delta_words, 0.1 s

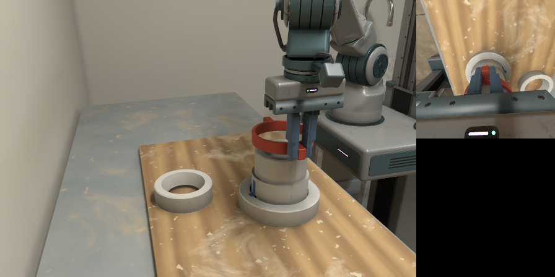R 141 256 545, 0 100 1, -98 0 -22, 13. Base. Camera 416, -1 39 92, 100 3 0

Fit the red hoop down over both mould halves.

R down 3 near 1 tipaway 0 close 13 B500500500
